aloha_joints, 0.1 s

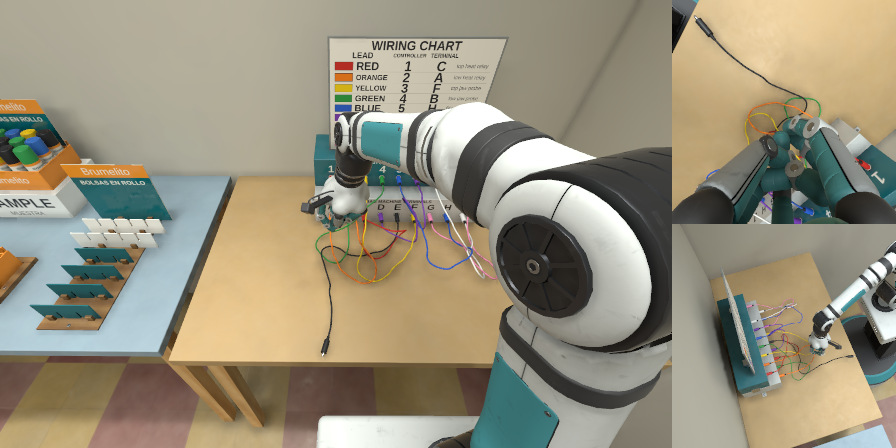R joints -18 8 106 7 59 29, 531 183 1041, 9 14 -99, 97 -25 5, 17, tips 0 25 104, 11 -4 146, 8 10 147, 4 -11 124, 23 10 79. Torso joints 608. Base. Head 0 45. Camera 23 188 1557, 71 0 -71, 0 -100 0
[-0.315, 0.138, 1.854, 0.123, 1.027, 0.506, 0.11, 0.000, 0.025, 0.104, 0.011, -0.004, 0.146, 0.008, 0.010, 0.147, 0.004, -0.011, 0.124, 0.023, 0.010, 0.079, 0.608, 0.000, 0.000, 0.000, 0.001, 0.785]

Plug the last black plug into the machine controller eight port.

[-0.315, 0.135, 1.871, 0.132, 1.021, 0.440, 0.15, 0.000, 0.028, 0.099, 0.012, -0.004, 0.146, 0.008, 0.009, 0.146, 0.012, -0.017, 0.113, 0.021, 0.007, 0.092, 0.608, 0.000, 0.000, 0.000, 0.001, 0.785]
